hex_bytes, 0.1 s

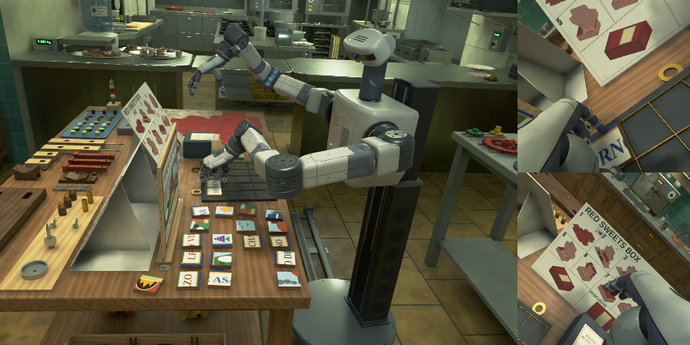R -168 384 1487, 0 100 0, -97 0 -23, 96, tips 15 -12 123, 21 106 124, 4 106 125, -13 107 122, -28 104 102. L -123 644 1258, -5 100 0, 99 5 14, 32, tips 15 -14 124, 15 -78 125, 6 -45 63, -10 -43 56, -22 -42 51. Base. Camera 667, 3 43 90, 100 -6 0

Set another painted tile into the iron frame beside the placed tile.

800800800800800800000800800800800800800800800800800800800800800800800800800800800800CE47FF84C80C7F57A6800800800800800800800800800800800800800
